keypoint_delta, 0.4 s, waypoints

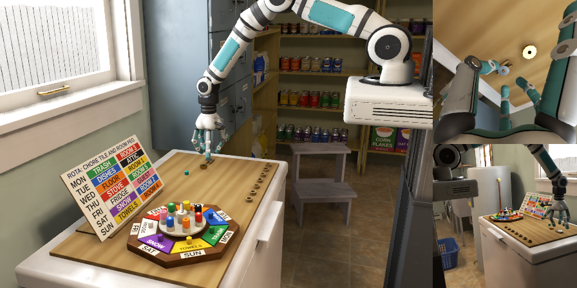R -33 500 1401, 0 100 -1, -94 1 34, 46, tips 0 -31 147, 113 -37 129, 18 25 147, -18 25 147, -112 -36 129. Base. Camera 568, 0 32 95, 100 1 0

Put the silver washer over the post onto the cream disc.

R501518508503501501495500504t500500500i500500500m500500500r500500500l499499500
